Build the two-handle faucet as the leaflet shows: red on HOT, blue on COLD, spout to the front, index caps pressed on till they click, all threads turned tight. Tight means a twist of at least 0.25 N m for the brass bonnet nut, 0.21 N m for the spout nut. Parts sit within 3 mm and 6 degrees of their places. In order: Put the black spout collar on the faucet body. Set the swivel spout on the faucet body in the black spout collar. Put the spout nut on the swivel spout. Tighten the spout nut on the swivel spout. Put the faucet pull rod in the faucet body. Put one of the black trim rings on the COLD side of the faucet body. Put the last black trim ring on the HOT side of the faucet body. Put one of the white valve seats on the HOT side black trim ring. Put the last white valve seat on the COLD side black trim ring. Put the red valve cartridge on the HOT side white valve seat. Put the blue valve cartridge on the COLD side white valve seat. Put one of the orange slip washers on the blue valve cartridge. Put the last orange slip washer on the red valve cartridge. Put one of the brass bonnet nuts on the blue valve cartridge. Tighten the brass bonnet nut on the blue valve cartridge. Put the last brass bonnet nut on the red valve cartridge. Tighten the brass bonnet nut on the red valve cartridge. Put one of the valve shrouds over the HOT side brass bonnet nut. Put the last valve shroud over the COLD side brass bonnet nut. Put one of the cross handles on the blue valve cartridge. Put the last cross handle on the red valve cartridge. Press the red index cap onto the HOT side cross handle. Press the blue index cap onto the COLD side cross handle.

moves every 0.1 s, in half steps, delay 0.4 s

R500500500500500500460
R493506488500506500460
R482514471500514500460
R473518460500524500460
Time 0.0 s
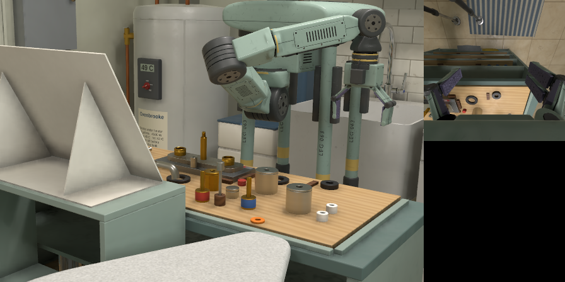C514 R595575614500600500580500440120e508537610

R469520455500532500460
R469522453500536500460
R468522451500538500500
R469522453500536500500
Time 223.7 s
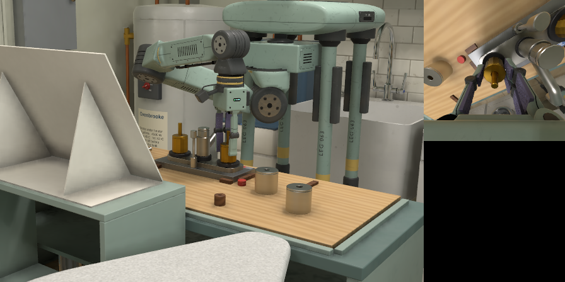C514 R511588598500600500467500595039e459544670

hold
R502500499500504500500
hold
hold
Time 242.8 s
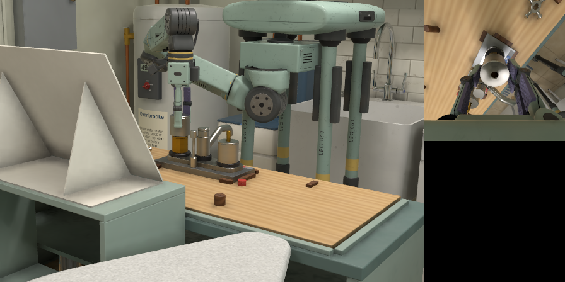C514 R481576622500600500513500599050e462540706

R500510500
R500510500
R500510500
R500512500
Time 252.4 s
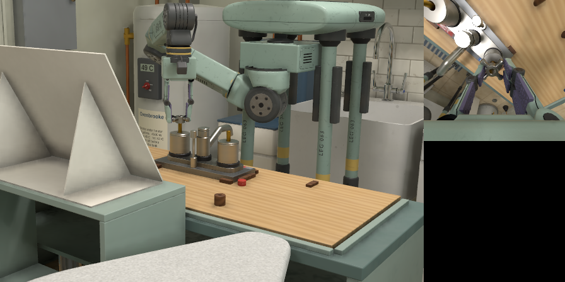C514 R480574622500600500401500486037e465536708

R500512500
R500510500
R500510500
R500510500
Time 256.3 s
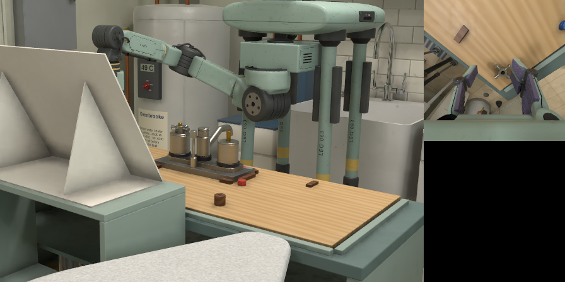C514 R427590678501600499401501486068e482548746

hold
hold
hold
hold
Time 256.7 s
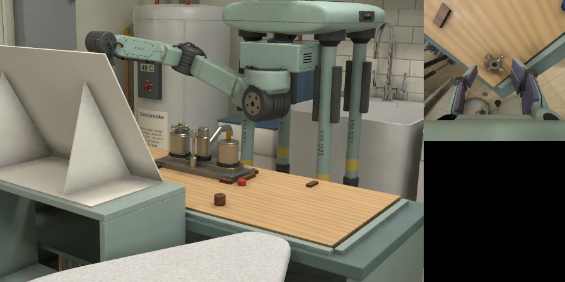C514 R422593683500600499401500486068e483548747

R494516499
R490534498
R490540498
R496534498
R500520500
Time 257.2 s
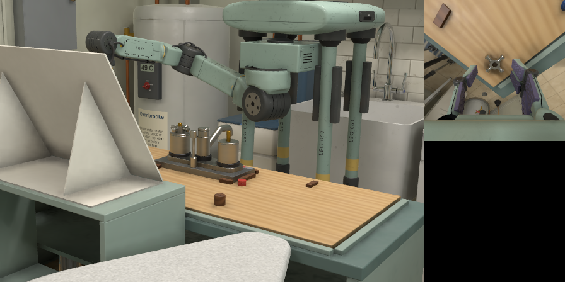C514 R422593683500600500401500486068e483548747

hold
hold
R500498500500500500461
hold
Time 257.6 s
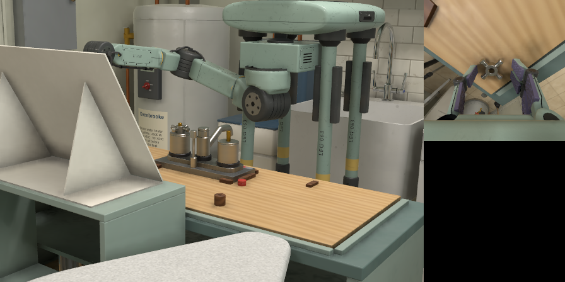C514 R420601682500600500401500486068e482552747

R500500500
hold
hold
hold
hold
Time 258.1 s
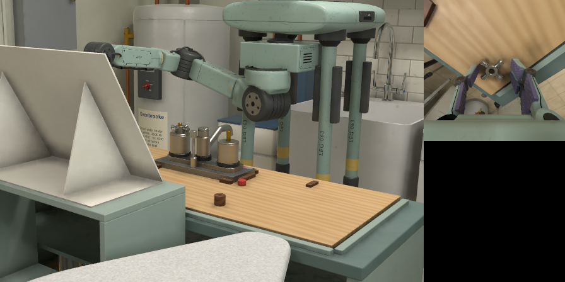C514 R420601682500600500401500486057e482552747

hold
hold
hold
R505476496
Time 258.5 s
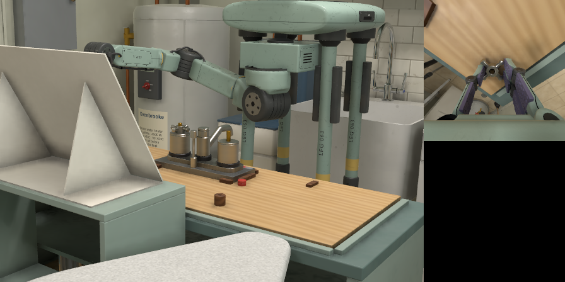C514 R420601682500600500401500486037e482552747

R514452489
R532442469
R549448453
R563454441
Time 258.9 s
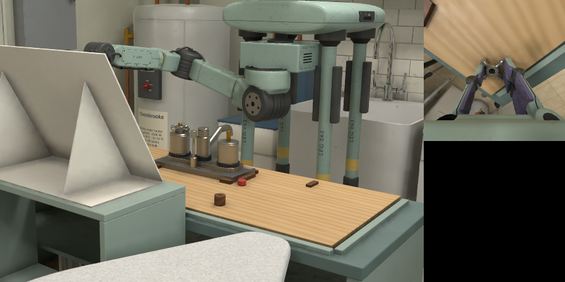C514 R421600682500600500401500486037e482551747

R568462438
R571464435
R571462432
R570462433e483482470
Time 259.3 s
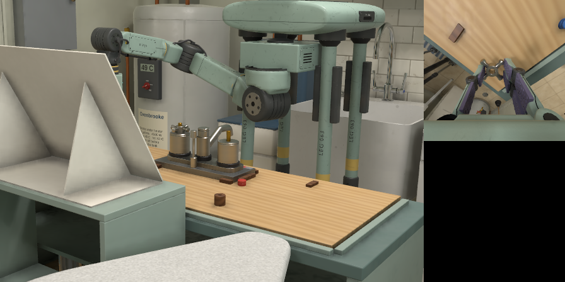C514 R430588673499600500401499486037e483544745

R571462432e474494465
R572462434e473492460
R571462435e471490454
R571464432e466492448
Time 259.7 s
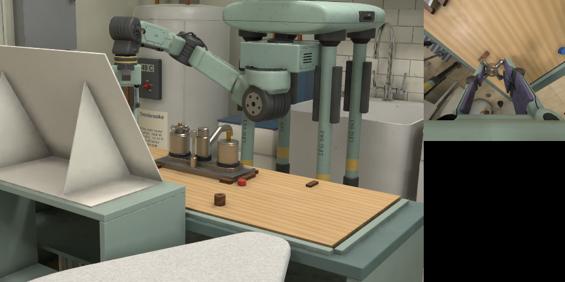C514 R443581661499600500401499486037e482539741

R571466432e462496441
R571472432e466492435
R573480431e469490430
R576490428e472488425
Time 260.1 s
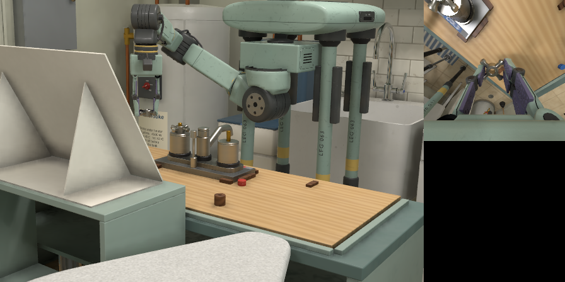C514 R461572644499600500401499486037e475537730

R576496428e477488424
R576500431
R579500429
R577500427e486490406
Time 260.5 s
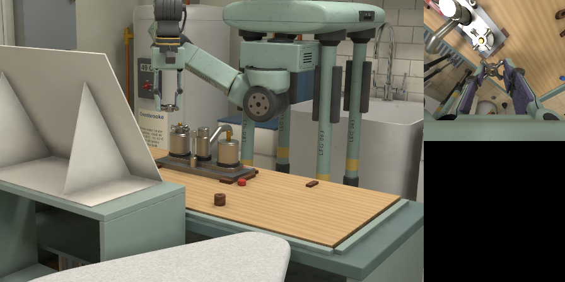C514 R475567631500600500401500486037e469535719

R574500430e484504400
R573502428e487510395
R571502432e499502403
R557512449e503500428
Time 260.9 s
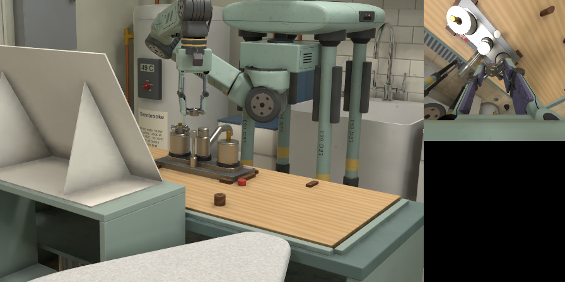C514 R492567616499600501401499486037e467530702

R535520467e499510452
R516514485e496514475
hold
R500500500
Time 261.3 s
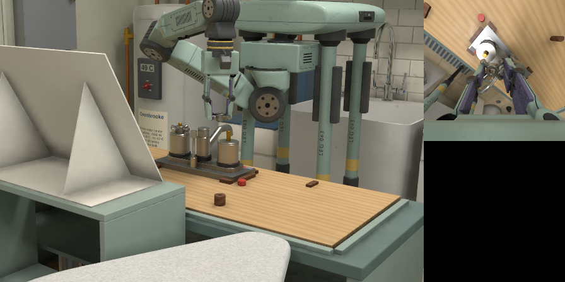C514 R507568601500600500401500486037e464530680

R500500500
hold
hold
hold
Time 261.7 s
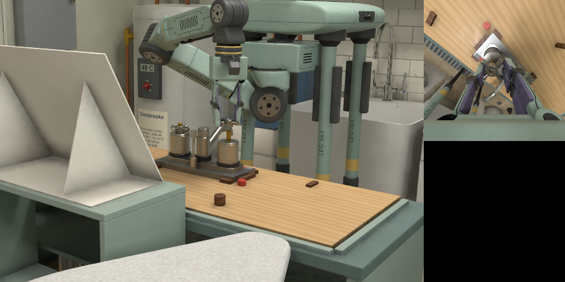C514 R510570598500600500401500486037e464532673

R500500500
R501504502
R501508502
R500510500
R500510500
R500510500
R500510500
R500512500
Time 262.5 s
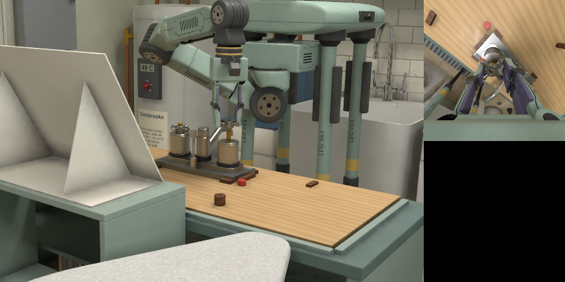C514 R510572598500600500401500486037e464532673

R500512500
R500510500
R500510500
R500512500
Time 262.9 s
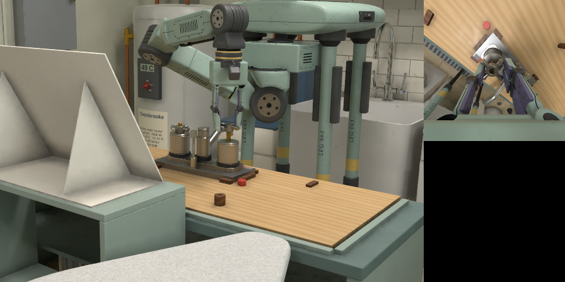C514 R510574598500600500401500486037e464533673

R500512500
R500512500
R500510500
R500508500
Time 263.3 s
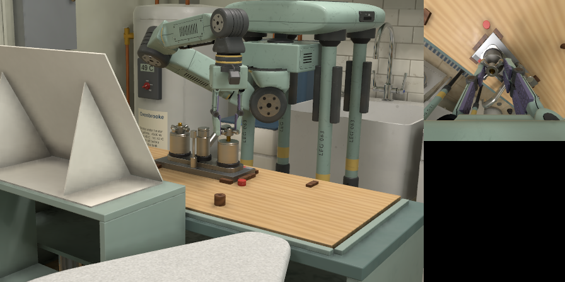C514 R510576598500600500401500486037e463534673

R500506500
hold
hold
R500502500500500500513
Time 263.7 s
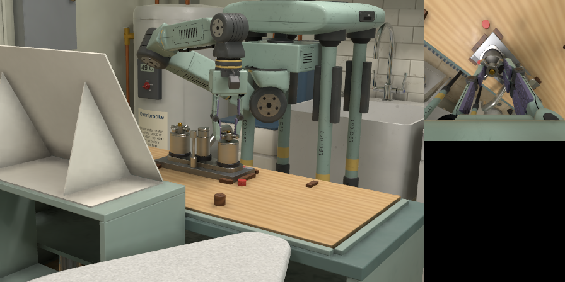C514 R510579598500600500401500486037e463535673

hold
hold
hold
hold
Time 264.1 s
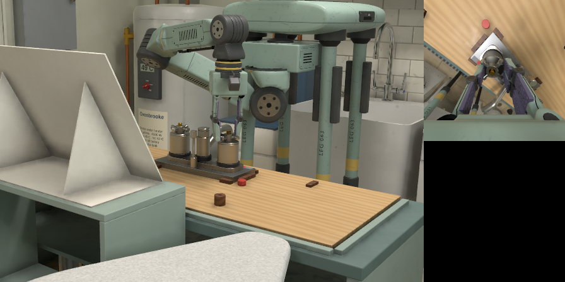C514 R510579598500600500401500486037e463535673

hold
R500474500
R502450496500498500486
R509444485500486500500
R513456472500474500500
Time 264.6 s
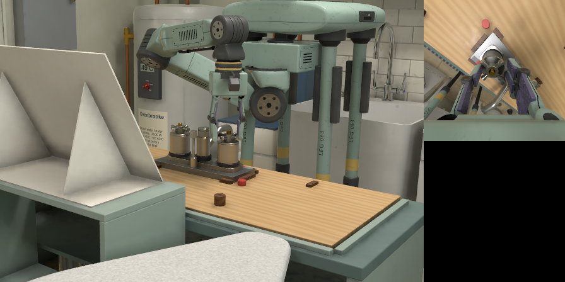C514 R510580598500600500401500486050e462535673

R516474459500468500500
R518492449500466500500
R520506448500464500500
R520516448500462500500
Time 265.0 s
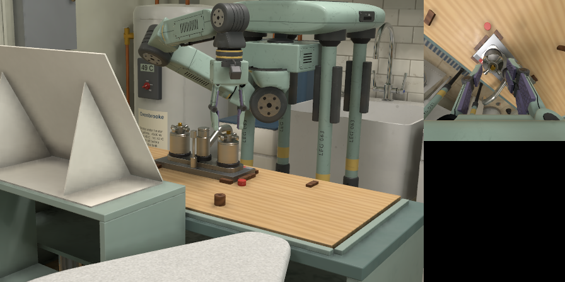C514 R511570596500600499402500479042e465532669

R517530458500462500500
R513544469498464501500
R508552481498464501500
R506556488500464500500
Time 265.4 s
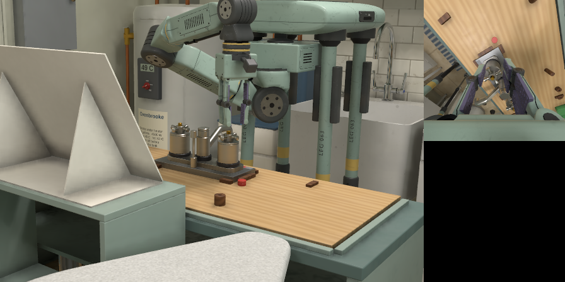C514 R515568587500600500409500458036e467533659

R504556489500464500500
R504558492499464498500
R502552493499470498500
R502546496498476501500
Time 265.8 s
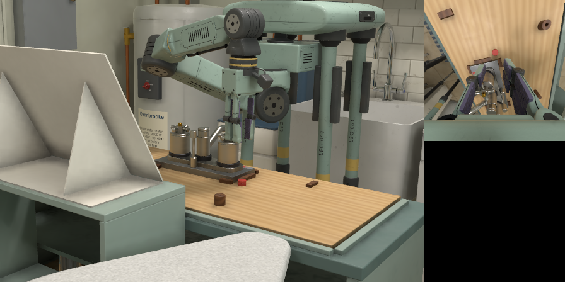C514 R518579580500600500427500432036e467541650

R502528499
R500510500500496500500
hold
hold
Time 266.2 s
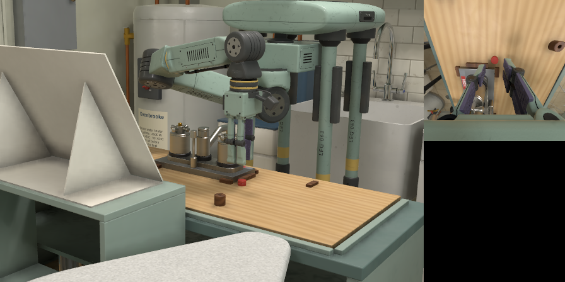C514 R519590578501600500445501416036e465549648

hold
hold
hold
R500518500
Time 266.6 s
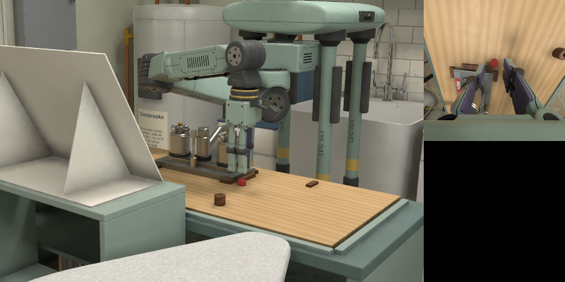C514 R519593578500600500448500414036e464550648

R500536500
R500542500
R500534500
R500520500
R500512500500500500473
hold
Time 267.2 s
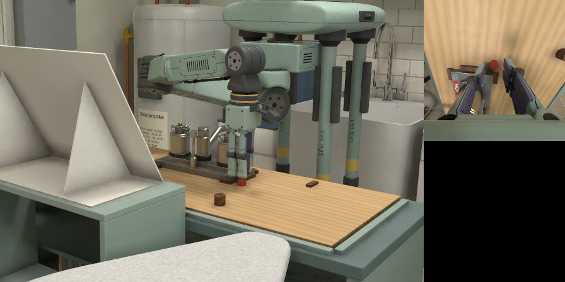C514 R519598578500600500448500414036e464553648

hold
hold
hold
hold
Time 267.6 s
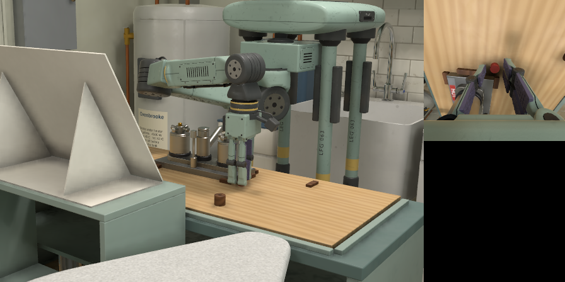C514 R519600578500600501448501414033e464553648

hold
hold
R499484498
R499460498
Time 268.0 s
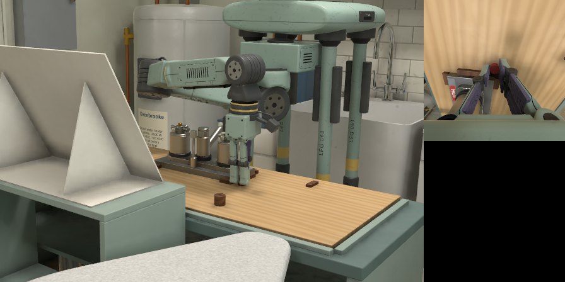C514 R519600578500600501448501414018e463554648

R498438501
R498428507
R496420514
R492416522
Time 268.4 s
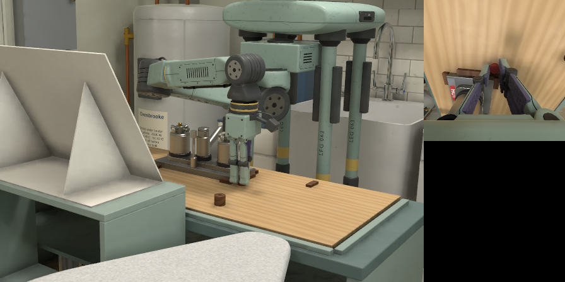C514 R519598578500600500448500414018e464552648

R490412532
R487416544
R481442562e489484547
R475474574
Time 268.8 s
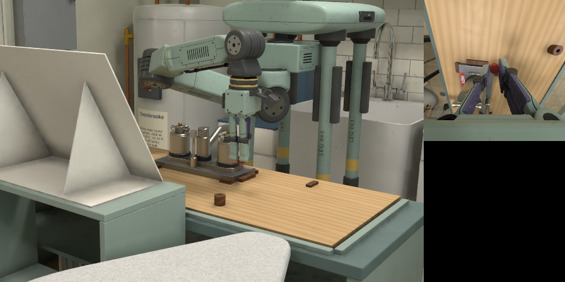C514 R518582580500600500448500414018e465544650

R476502563e480500565
R486518543e490488557
R495518522e496490534
Re500496513
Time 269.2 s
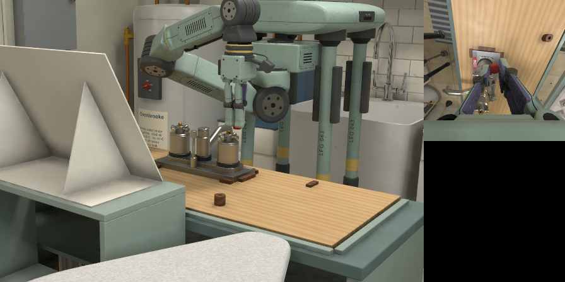C514 R515568589500600499448499414018e465539657

hold
hold
hold
hold
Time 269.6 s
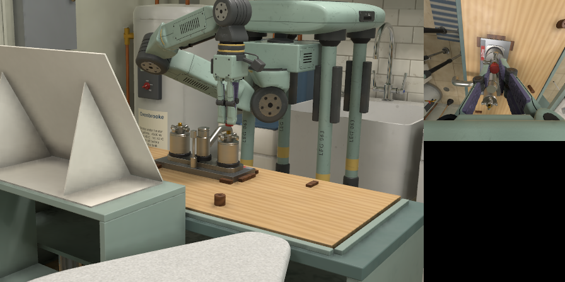C514 R512570599500600500448500414018e462538668

hold
R500502500
R499504498
R499506498
R500510500
R500512500
R500510500
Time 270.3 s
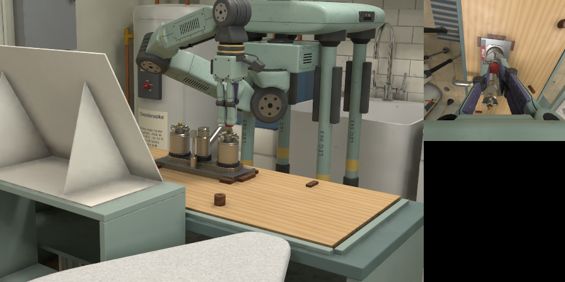C514 R512570599500600500448500414018e462538668

R500510500
R500512500
R500512500
R500512500
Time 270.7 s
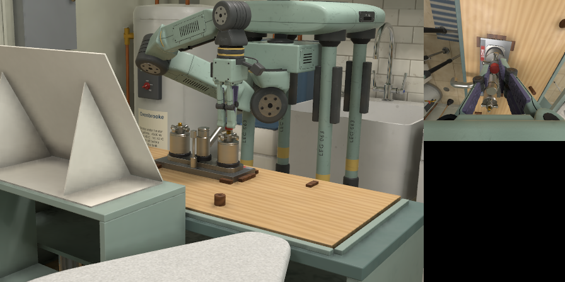C514 R512572599500600500448500414018e462539668

R500512500
R500514500
hold
R499500498500500500500
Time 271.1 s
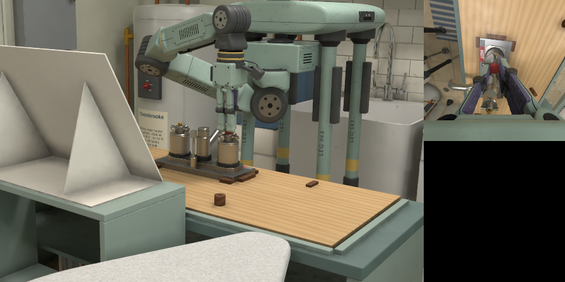C514 R512574599500600500448500414018e461540669

hold
R500502500
hold
hold
hold
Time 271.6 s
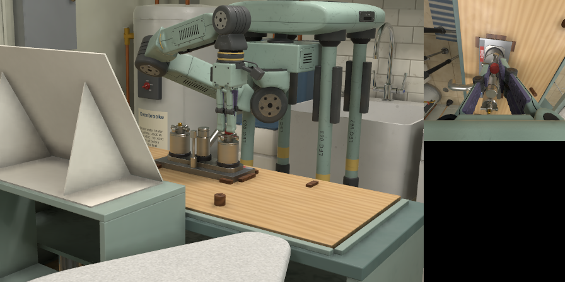C514 R512574599500600500448500414018e461540669

R500502500500500500510
hold
hold
hold
R500498500
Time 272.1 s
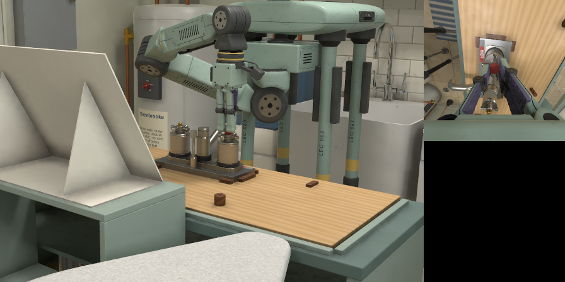C514 R512574599500600500448500414018e461540669

hold
hold
R500496500500500500508
R493478503
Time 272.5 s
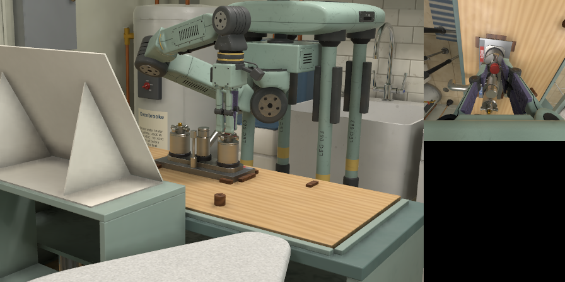C514 R512574599500600500448500414028e461540669

R481460508
R452462521
R424478533e493498565
R409494540e493498583
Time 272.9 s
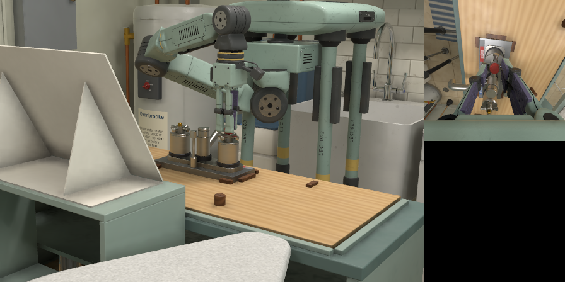C514 R511573599500600500448500414032e461539669

R406502543e494506579
R401506544e503500583
R403506542e505502573
R405504541e508498568
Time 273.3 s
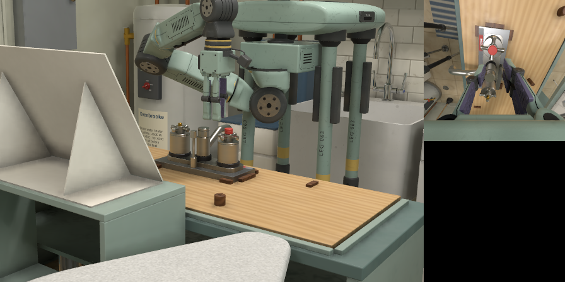C514 R499567604500600500448500414036e460539681

R401506544e512496565
R401512544e507508553
R405520541e509506549
R406526540e512500544
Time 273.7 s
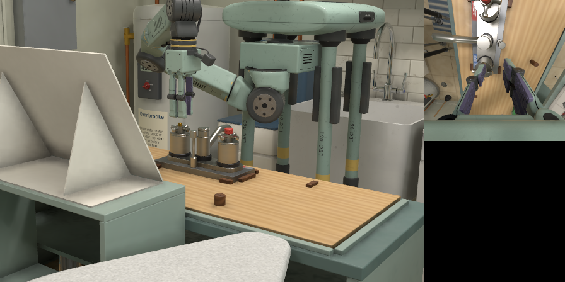C514 R481568612500600500448500414036e460540694

R406530543e507510538
R407532541e500524528
R408534539e498524522
R408534539e506502521
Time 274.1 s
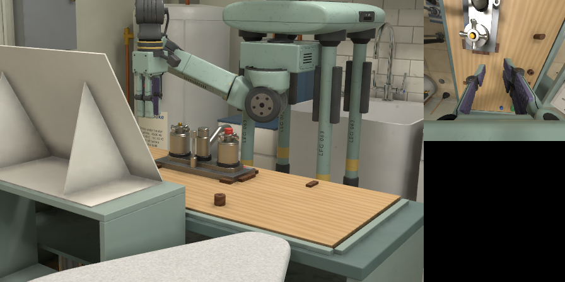C514 R457571622501600500448500414036e463540708

R409532540e507496515
R406532543
R406534540
R408534539
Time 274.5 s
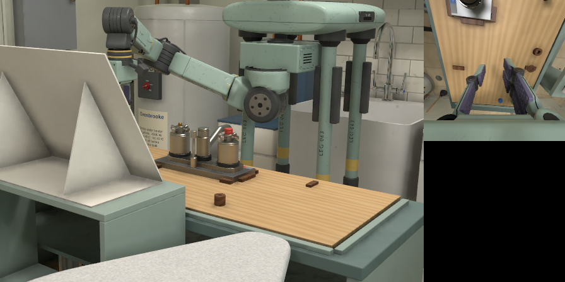C514 R440577630501600500448500414036e463544713

R409532537
R408532539
R411534536
R430530528
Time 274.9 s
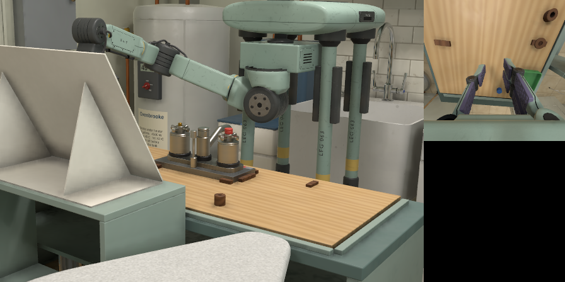C514 R417585640501600500448500414036e462547715

R451524519
R475514507
hold
hold
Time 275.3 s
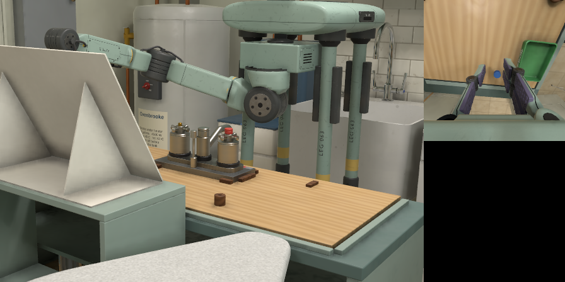C514 R400591648501600500448500414036e460551712

hold
hold
hold
R500500500
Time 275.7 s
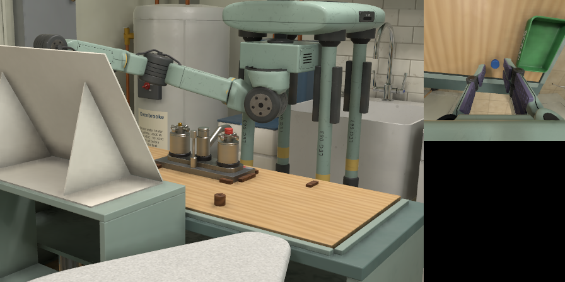C514 R393595651500600500448500414036e459553709

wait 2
R499516498
R497530497
R497534497
R500528500
R501516502
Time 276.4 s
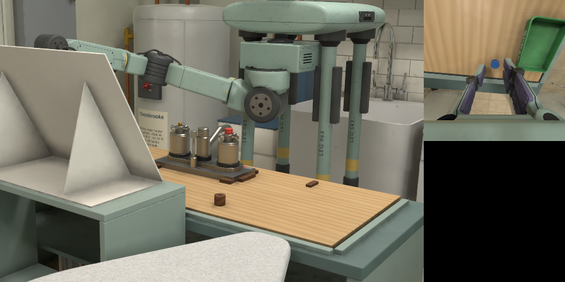C514 R393595651500600500448500414036e459553710

hold
hold
R499500498500500500474
hold
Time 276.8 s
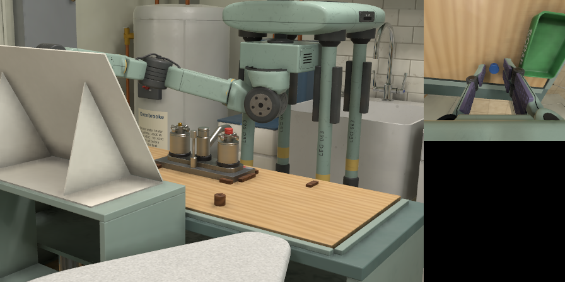C514 R393601650500600500448500414036e459556710

hold
hold
hold
hold
hold
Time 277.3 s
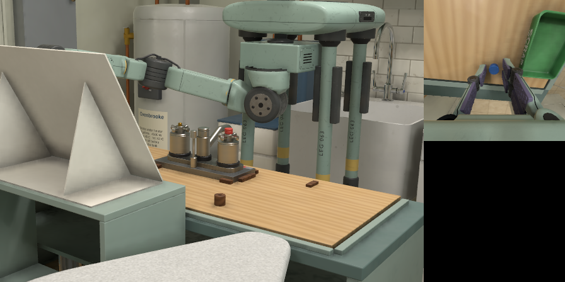C514 R393602650500600500448500414025e459556710

hold
hold
hold
R507476499
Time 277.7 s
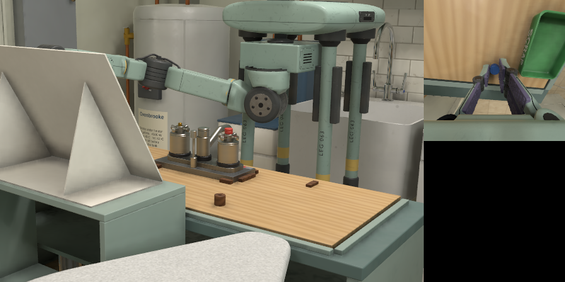C514 R393602650500600500448500414018e459556710

R519452495
R544444485
R569452478
R585458472
R594464470
R600466468
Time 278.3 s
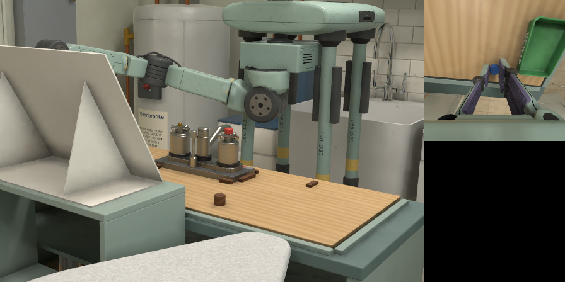C514 R396595650500600500448500414018e460552712

R599466466
R597466468
R597466468
R596468469
